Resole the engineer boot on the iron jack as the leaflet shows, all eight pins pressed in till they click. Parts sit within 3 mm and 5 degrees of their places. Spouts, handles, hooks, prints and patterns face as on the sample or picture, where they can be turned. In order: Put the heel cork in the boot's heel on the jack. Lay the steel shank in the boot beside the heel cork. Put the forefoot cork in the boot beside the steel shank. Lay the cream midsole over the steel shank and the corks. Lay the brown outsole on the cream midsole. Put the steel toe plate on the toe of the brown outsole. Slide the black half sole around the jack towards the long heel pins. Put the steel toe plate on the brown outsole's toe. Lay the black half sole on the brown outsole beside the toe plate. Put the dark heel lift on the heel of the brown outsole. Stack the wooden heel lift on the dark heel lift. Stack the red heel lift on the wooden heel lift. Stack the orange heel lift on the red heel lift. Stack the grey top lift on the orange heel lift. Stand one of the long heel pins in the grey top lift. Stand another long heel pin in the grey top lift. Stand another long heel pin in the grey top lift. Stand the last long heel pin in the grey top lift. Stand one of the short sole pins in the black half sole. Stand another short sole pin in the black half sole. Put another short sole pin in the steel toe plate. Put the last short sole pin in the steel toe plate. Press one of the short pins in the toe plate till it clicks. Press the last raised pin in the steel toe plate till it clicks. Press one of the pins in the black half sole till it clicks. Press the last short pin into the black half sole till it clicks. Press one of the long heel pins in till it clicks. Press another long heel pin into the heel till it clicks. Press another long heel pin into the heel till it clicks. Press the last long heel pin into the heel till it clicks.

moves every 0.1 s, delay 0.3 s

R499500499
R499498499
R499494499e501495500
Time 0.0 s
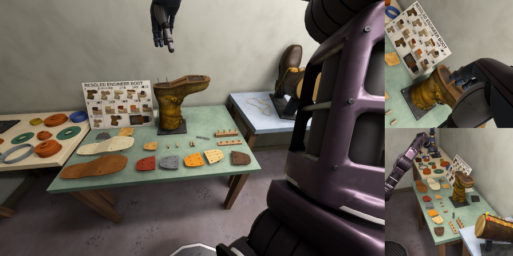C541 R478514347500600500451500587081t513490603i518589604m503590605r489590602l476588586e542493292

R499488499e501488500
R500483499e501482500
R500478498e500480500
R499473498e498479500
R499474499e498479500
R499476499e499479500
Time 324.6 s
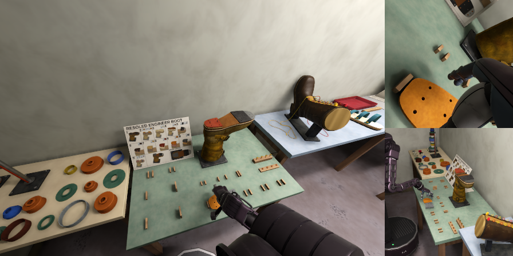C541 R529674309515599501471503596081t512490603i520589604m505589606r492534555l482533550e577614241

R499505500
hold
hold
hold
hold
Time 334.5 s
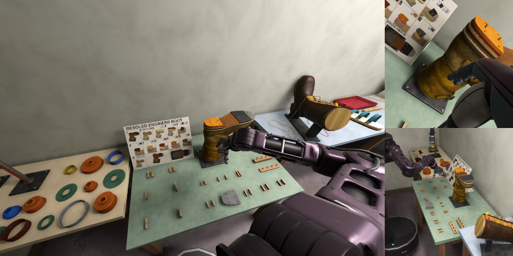C541 R532621337498600495481504598081t512490603i520588605m505589606r492534556l483533550e595571282

R515549477502500498500
R515548475
R515546474502500499500
R515543475e495517466
R512538477501500499500e494514472
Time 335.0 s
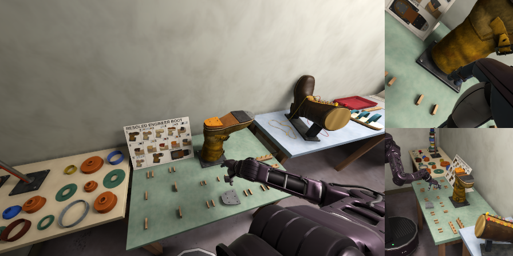C541 R540647326499600498481502598081t512490603i520588605m505589606r492534556l483533550e597585265

R508531484e494513481
R504524492e493512489
R501516498e495509496
Re497504500
hold
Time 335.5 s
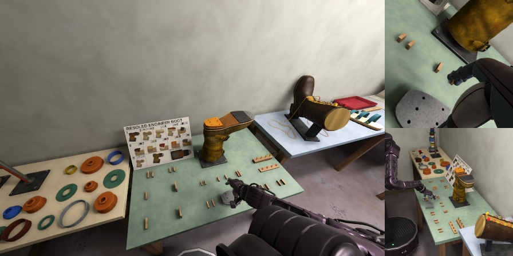C541 R546669314500600500481500598081t512490603i520588605m505589606r492534556l483533550e594595249

hold
R499500500
hold
hold
R499500501
R498500502
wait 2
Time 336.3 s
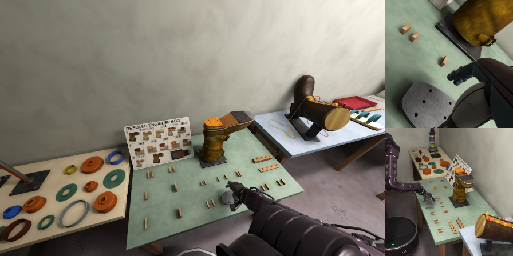C541 R547673313500600500481500598081t512490603i520588605m505589606r492534556l483533550e593597248

hold
R500510499
R500520499501500500500
R499521500
R499516500
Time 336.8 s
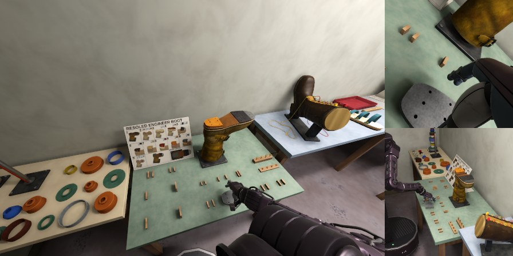C541 R547673314500600500481500598081t512490603i520588605m505589606r492534556l483533550e592598248

R499508500
hold
hold
hold
Rt500511501i500488501m500488500
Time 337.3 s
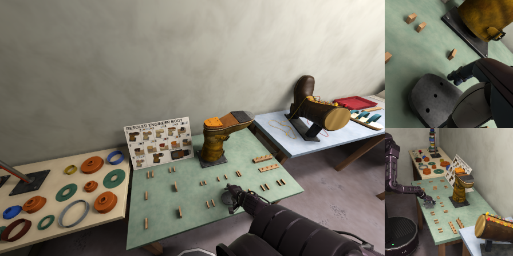C541 R547681314500600501481500598081t512490603i520588605m505589606r492534556l483533550e589603247

hold
Rt500514501i500489500m500489500
Rt500505500i500499500m500495500
Ri500502500m500499500r500500499
Rt501508502i499499501m500497500r500500497l500500498
Rt500510501
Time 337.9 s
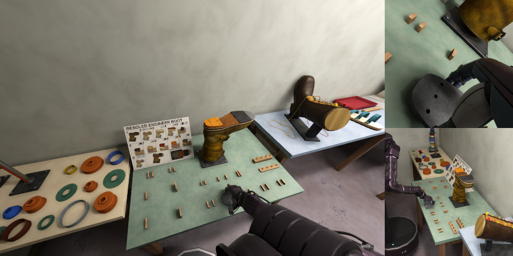C541 R547681314500600500481500598066t512499604i520577606m505579606r492534556l483533550e589603246

Rt500510500i499496500m500493499
Rt500509500r499500498l501500498
Ri500495500r499500498
Ri500497500m500494500r500500498l501500498
Rr500500498l500500498
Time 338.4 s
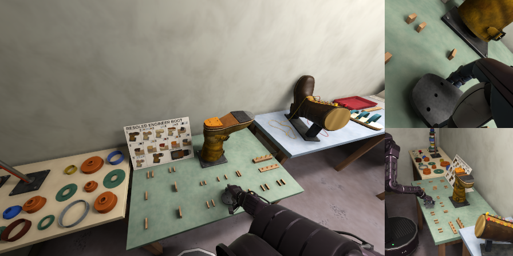C541 R547681314500600500481500598064t513502605i520578606m505579605r492534553l482533548e589603246

R499498500t500510500i500496500m500493500r500500498l500500498
R499496500
R500491500t499510500r500501498l500501498
R499485500
R497475502
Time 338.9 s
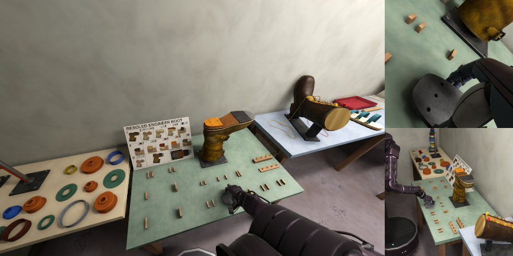C541 R547681314500600500481500598063t513502605i520577606m505578605r492534550l482533545e589603246

R494464506e514479513
R489456512r500501499l500501499
R484453518
R482451521499500500500
R482451523
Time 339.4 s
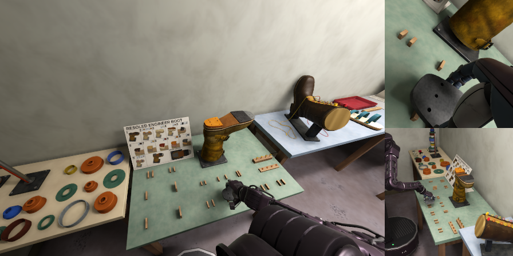C541 R546668315500600501481499598062t512502605i520576606m505578605r492535548l482534543e593597249

R484450523499499499500
R486450524e503472537
R487450524499499500500e501470535
R488449525500499500500e499471532
R490451525500499500500
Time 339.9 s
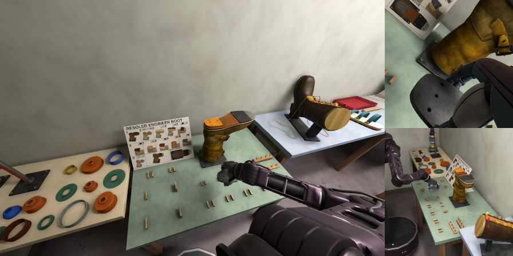C541 R538643326501600499481501598062t512502605i520576606m505578605r492535547l482535543e597586264

R491452526500499500500
R492452528500499500500
R493453529500499500500
R494454532500499500500
R494457535501498500500
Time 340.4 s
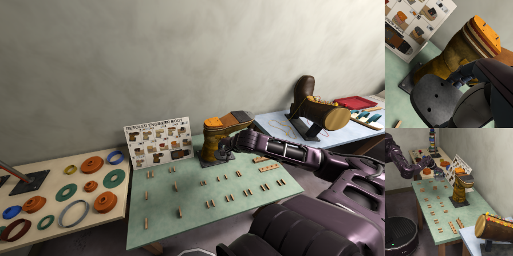C541 R533617340501600499479501598062t512502605i520576606m505578605r492535547l482535543e596571281

R493463540
R493469544
R491480548501499500500t501510500m499494500r499501499e473459525
R490490550e468468526
R489505545e467479525
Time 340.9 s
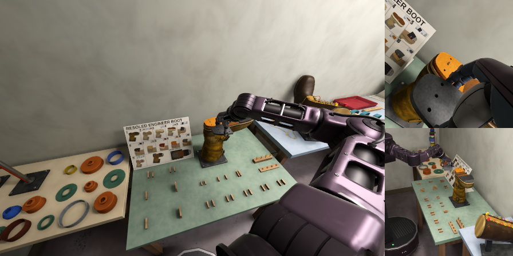C541 R530595358501600499477501597062t512502605i520576606m505578605r492535547l482535543e590551293

R491515537e469490523
R494521523501500501500e479499516
R497520511e489504509
R500513502501500500500
R501505499
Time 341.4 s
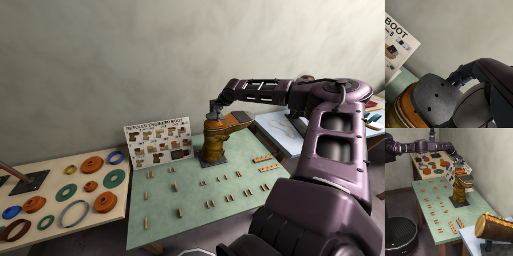C541 R526595381500600499476501597062t512502604i520576606m505578605r491536547l482535543e574535306

hold
hold
hold
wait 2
R499499497
Rt499510501m501494500
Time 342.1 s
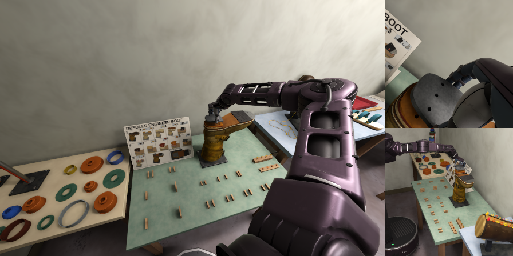C541 R525600383500600500476500597062t512502604i520576606m505578605r491536547l482535543e571536309

R500499498
hold
hold
hold
R499502497504499498500
R498504496506498496500
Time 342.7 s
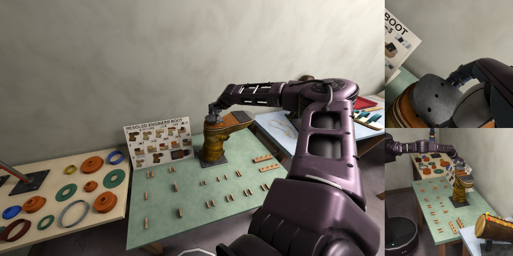C541 R525600382500600500476500597062t512502605i520576606m506578605r491536547l482535543e571536309

R498506497505499497500
R499507498
R499505498
R499502499
Rt501509500m499493500
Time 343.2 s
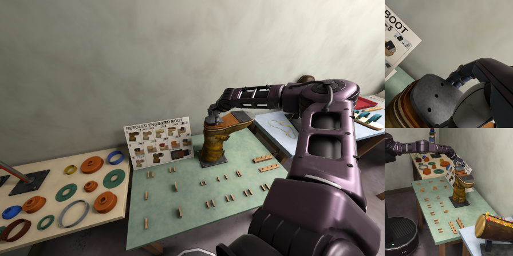C541 R525602382504600506474495596062t512502605i520576606m506578605r491536547l482535543e572536309

hold
hold
R500492499
R500486499
R500488498
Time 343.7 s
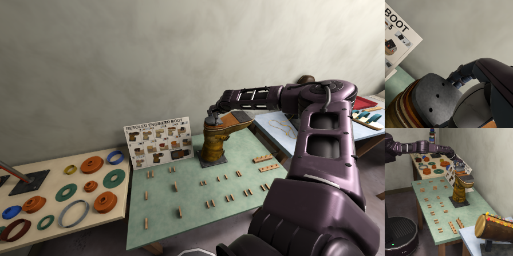C541 R525603382504600506474495596062t511502605i520576606m505578606r491536547l482535543e571537309

hold
hold
hold
R498503500502499499500
R497507500503498498500
R497509499502498498500
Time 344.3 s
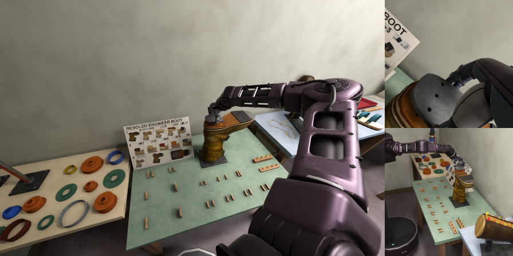C541 R525599382504600506474495596062t512502605i520576606m505578606r491536547l482535543e572536308

R498507499
R499504499
hold
hold
hold
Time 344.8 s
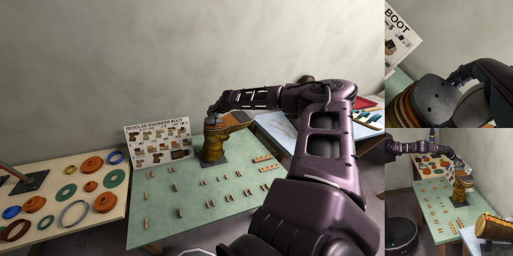C541 R525603382506599509472493596062t512502605i520576606m505578606r491536547l482535543e571537309

hold
Rt500507500i500498500m500496499
Rt500502500i500499500m500498500
Rt500499500i500501500m500501500
Rt500497500i500503500m500503500
Rt500495500i500505500m500505500
Rt501493500i500506500m500508500r500499503l500500502
Ri500506500m500505500l500499503
Ri500504500r500498506l501498505
Rr500500504l500499503
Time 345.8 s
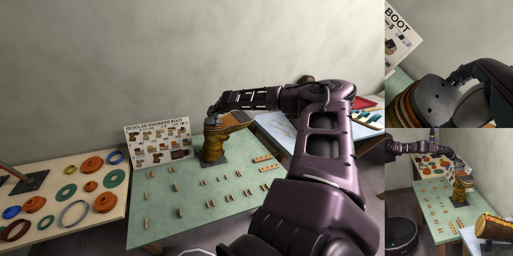C541 R525603382506599509472493596069t512498604i520579606m505581605r491536547l482535543e571537309

Rr500500503
R500497499r500500502l500500501
R500489499l501499502
R502481498r500500502
R510480498501501500500l501500501
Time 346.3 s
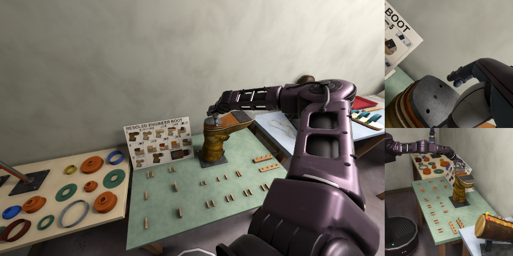C541 R525603382506599509472493596081t513493604i520586605m505586605r491535553l482533547e571537309

R522484497r500500501l500500501
R538489495501502502500r500499501
R550492491502503503500l500500501
R556496488504503504500
R556499486504503504500
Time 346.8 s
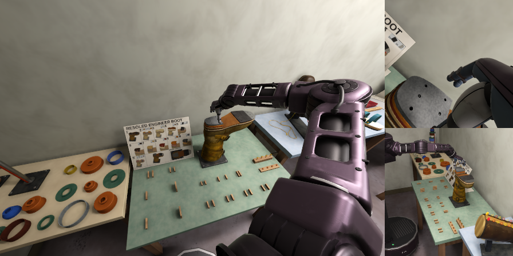C541 R529596382506599510473492596080t513493604i520586605m505586605r491535555l482532549e576536306

R555502483505503504500e525572463
R554504482505503504500e515567463
R555507480504504504500e508555464
R554510478503505503500e504544466
R554513476502505502500e502535468
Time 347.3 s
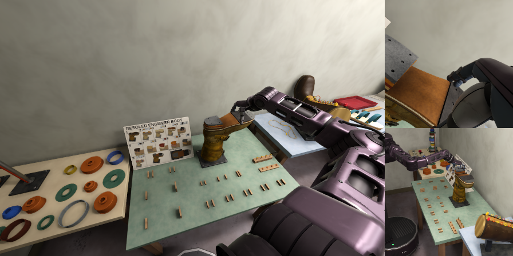C541 R556594376498599516478484596080t513493604i520586605m505586605r491534556l482532550e593562288

R552516476501505502500e501526470
R549520476500506501500
R546524475498506500500
R543528475497505498500
R540532476496505498500
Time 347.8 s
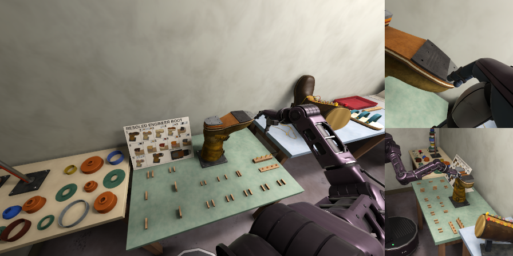C541 R584600365493597522487478597080t513493604i520586605m505586605r491534556l482532550e595585271

R536536477494505498500
R532539478494505498500
R529543479494504497500
R527546480494504497500
R524546482495503498500
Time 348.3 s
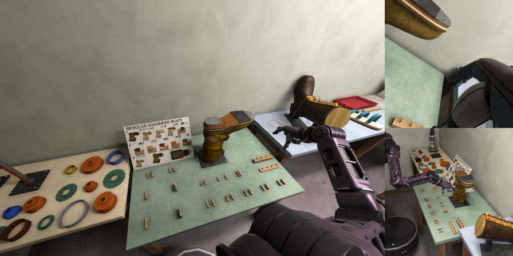C541 R606616352496599516495483598080t513493604i520586605m505586605r491534556l482532550e595592260

R521544484497502499500
R515534488
R510525491499501499500
R504512495
hold
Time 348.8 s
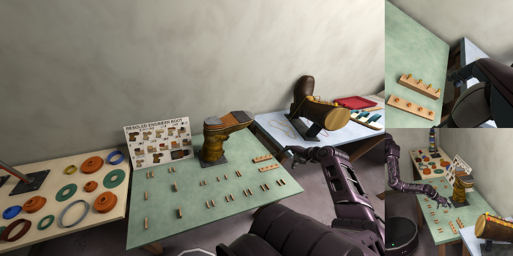C541 R620639342499600508501492600080t513493604i520586605m505586605r491534556l482532550e592597256

R499499500
hold
hold
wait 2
R498499501
R498499502
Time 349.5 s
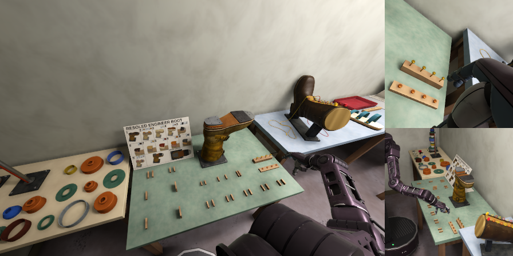C541 R623646340500600507502493600080t513493604i520586605m505586605r491534556l482532550e591599256

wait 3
R498501499
R498508500e502506500
R499517500e502515501
R500524500e500522502
R499526500e498524503
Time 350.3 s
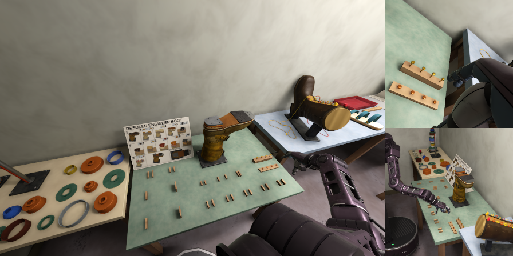C541 R623646340500600507502493600080t513493604i520586605m505586605r491534556l482532550e591599257

R498523500e499522502
R499521500e500521502
R499518500e501520501
R499513500e502517500
Re501509500
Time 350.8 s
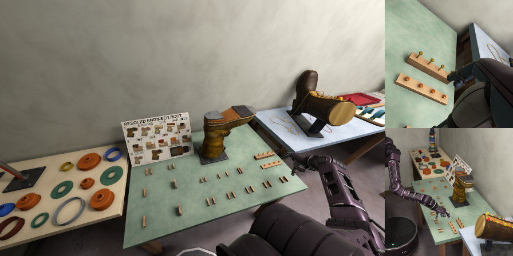C541 R623648340500600507502493600080t513493604i520586605m505586605r491534556l482532550e591599257

hold
hold
hold
hold
hold
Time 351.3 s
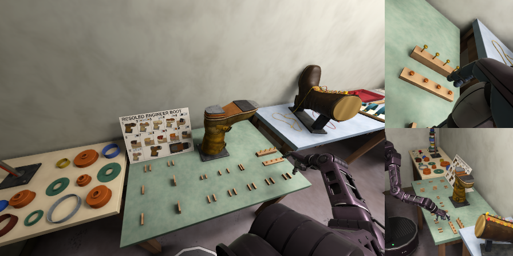C541 R623645340500600507502493600080t513493604i520586605m505586605r491534556l482532550e591598256

B498495504
B494485513
B489473525
B486462534
B483454540
B482449544
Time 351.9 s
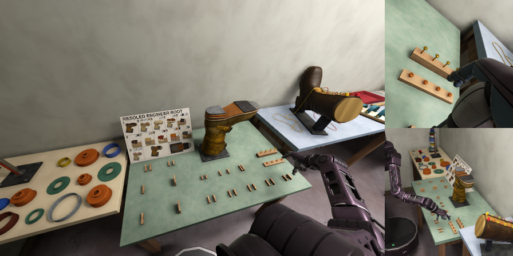C541 R624645340501600507502493600080t513493604i520586605m505586605r491534556l482532550e593598257

B482449545
B483452542
B485458537
B488467530
B492479520
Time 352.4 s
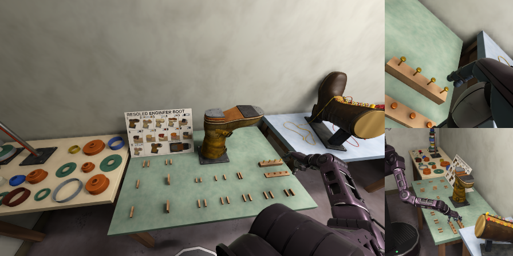C541 R623646340500600507502493600080t513493604i520586605m505586605r491534556l482532550e591598257

B496491509
hold
hold
hold
hold
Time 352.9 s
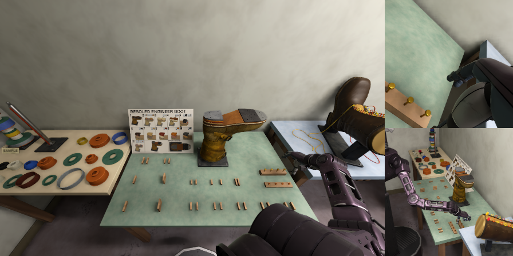C541 R622646340500600507502493600080t513493604i520586605m505586605r491534556l482532550e590598256

hold
hold
hold
R499502498t500511500i500491500m500490500
R500505496t500513500i500490500m500489500
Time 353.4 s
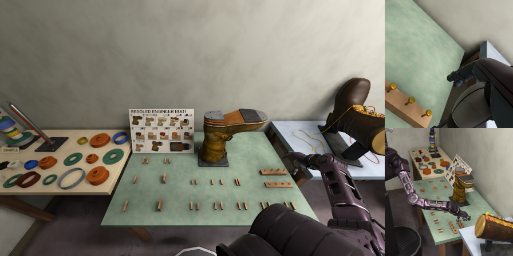C541 R623646340500600507502493600080t513493604i520586605m505586605r491534556l482532550e591598256

R500508497i500491500m500489500
R499508499t500510500i500491500m501488500
R499506500t500513500i500490500m501488500
Rt500513500i500491500m500488500
Rt500511500i500490500m500487500
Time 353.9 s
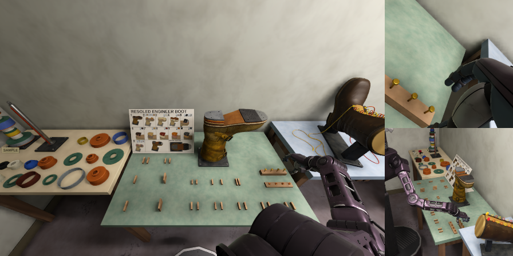C541 R623648339500600507502493600057t513505604i520575606m505574606r491534556l482532550e591599256

Rt500509500i500487500m500494500
Rt500503500i500493500m500494500
Rt500503500i500494500
Rt500503499i500497499m500496499
R499504501t500502500m500498500
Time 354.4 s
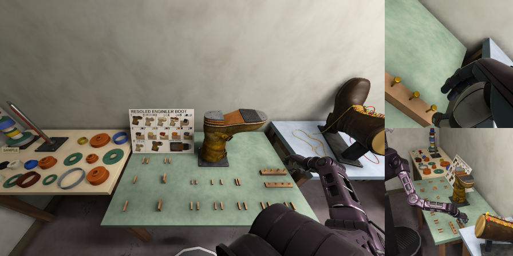C541 R624649339500600507502493600024t513521605i520558606m506558606r491534556l482532550e590599257

R500514504500499500500
R500520505
R500518504
R499512501
hold
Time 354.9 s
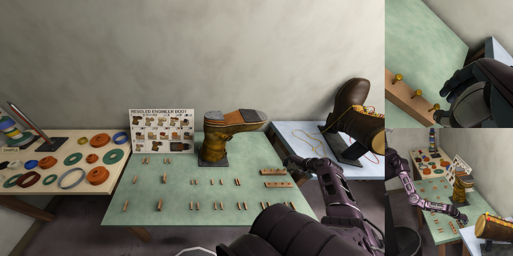C541 R624653340500600507501493600018t513524605i520554605m505554606r491534556l482532550e590600259

hold
hold
Rt500505500i500496501m500494500
hold
Rt500505500i500495500m500494500
Rm500498499
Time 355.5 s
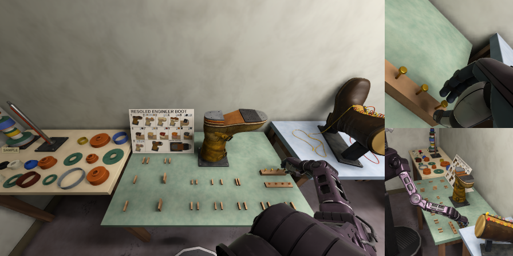C541 R624658341500600507501493600018t513524605i520554605m505554606r491534556l482532550e588601262

Rt500506498i500495498m500496498r500500499l500501499
Rt501510497i499494498m500495497r500500497l501500498
Rt500508498i499496499m500496499
Rt500504499l501500498
Rr500500498l500500498
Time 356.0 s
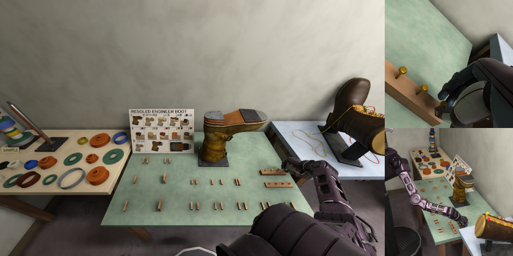C541 R624658340500600507501493600006t513530605i520548605m505548605r491534556l482533550e588601262

Rr500500498l500500498
Rt500505498i500498499r500500498l500500498
R498498500
R499491500t500506498m499497498r500501498l500501499
R499483500
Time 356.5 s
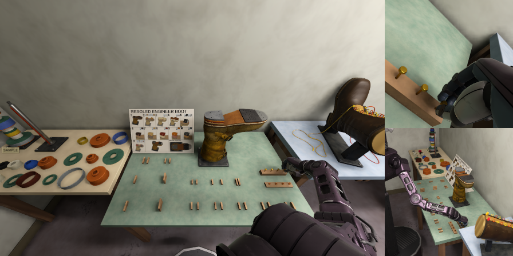C541 R624658340500600507501493600003t513531604i519546605m506547605r492533552l482533547e588601262

R498473502l500501499
R495465504r500501499
R491457509i499497499r500501499l500501499
R488452514t500506498r500501499
R486449518501500501500m500497499r500501499
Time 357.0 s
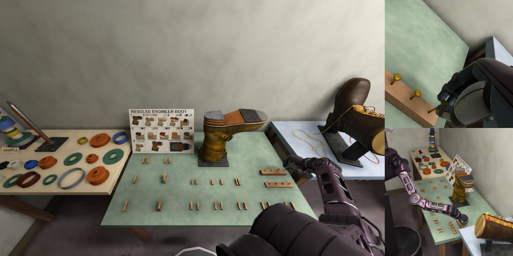C541 R624651341500600507501493600003t513531604i520546605m505546605r492534550l482534545e590600259

R484450520502500501500l500500499
R483450522503500501500
R483450523503500501500r500500499
R483450523503499502500t500507498
R483451524503499501500m500496498
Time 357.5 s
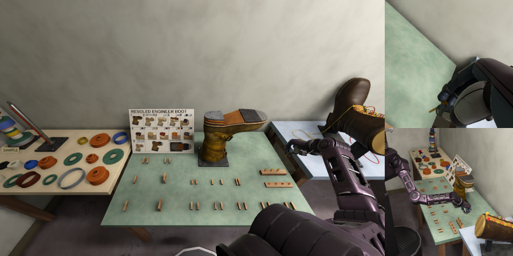C541 R618627348499600509501491600002t513531604i519546605m505546605r492536548l482535544e595592260

R482452524503500501500
R481452525503500501500e502473523
R480452525e501469524
R478454524502500501500
R475456524
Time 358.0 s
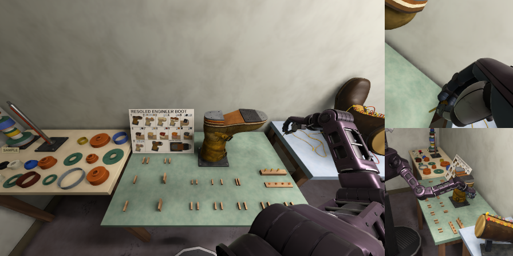C541 R610602361498599514501486599002t513532604i519547605m505546605r492536548l481535543e597582270

R471457524
R465461522
R459466520
R453473515499500500500
R449480511499500499500
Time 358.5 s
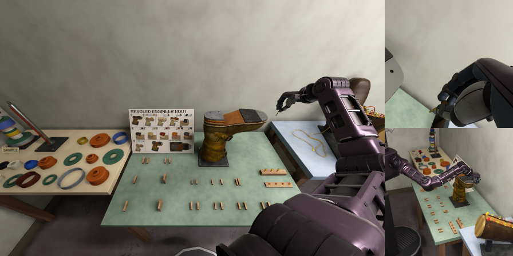C541 R599579374496599516501484599002t513532604i519547605m505546605r492536548l481535543e596566283

R446488506498500499500
R444494502498500499500
R443499499497500499500t499506498i500496499m500497499r500501499
R443502497497500499500
R443504494497500499500e485484515
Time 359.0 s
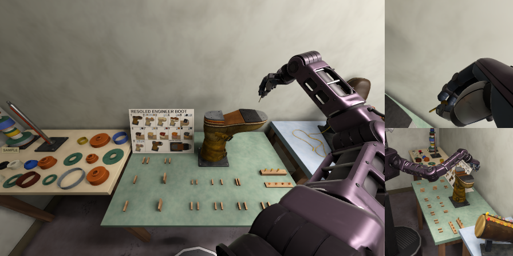C541 R575566381497599515501485599002t513532604i519547605m505546605r492536548l481535543e591551291

R444506493497500499500
R444507492
R445507492498500500500m500495498
R448508491e477478514
R452509491
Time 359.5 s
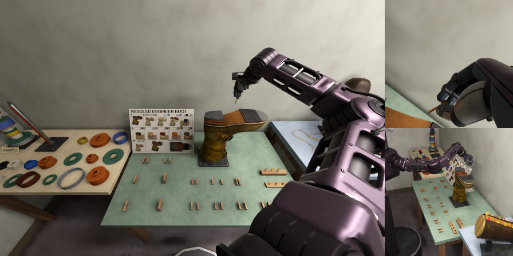C541 R546568380500600509501491600002t513532604i520546605m505546605r492536547l481535543e584541299

R466509493
R480509496
R492505498
hold
R499500498
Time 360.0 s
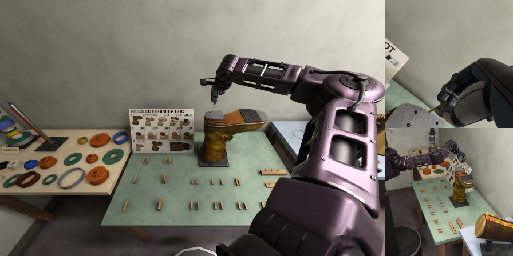C541 R521572376500600507501493600002t512531604i520546605m505546605r492536547l481535543e574532306

hold
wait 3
R501499498
hold
hold
R499500499
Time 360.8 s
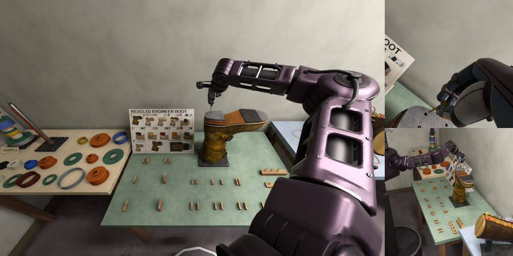C541 R519574376500600507501493600002t512531604i520546605m505546605r492536547l481535543e572532307

Rt501507498i499496498
hold
R499502499
R498506498501500499500
R498508498502499499500
